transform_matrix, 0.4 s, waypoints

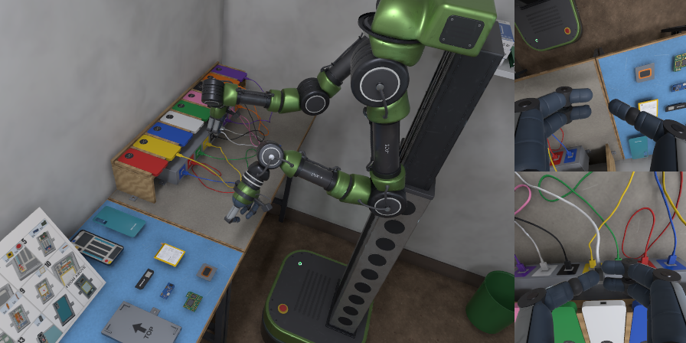R 593 -44 143, 7 -4 -100, -2 100 -4, 3, tips 0 -10 129, 12 10 131, -12 10 130. L 328 333 161, 8 1 -100, 34 94 3, 18, tips 0 18 129, 12 -17 131, -12 -17 131. Base. Camera 76 1048 1063, 22 -70 -68, -92 -37 9
right matrix: -0.997 -0.016 0.074 0.593 -0.018 0.999 -0.037 -0.044 -0.074 -0.039 -0.997 0.143; gripper: 0.003; thumb: 0.000 -0.010 0.129; index: 0.012 0.010 0.131; middle: -0.012 0.010 0.130
left matrix: -0.936 0.344 0.077 0.328 0.345 0.939 0.008 0.333 -0.069 0.034 -0.997 0.161; gripper: 0.018; thumb: 0.000 0.018 0.129; index: 0.012 -0.017 0.131; middle: -0.012 -0.017 0.131
base: 0.000 0.000 0.000

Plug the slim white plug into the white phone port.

right matrix: -0.997 -0.001 0.072 0.632 -0.004 0.999 -0.038 -0.044 -0.072 -0.038 -0.997 0.131; gripper: 0.000; thumb: 0.000 0.009 0.113; index: 0.012 -0.005 0.122; middle: -0.012 -0.006 0.120
left matrix: -0.936 0.343 0.078 0.327 0.345 0.939 0.008 0.332 -0.070 0.035 -0.997 0.162; middle: -0.012 -0.018 0.131
base: 0.000 0.001 0.000
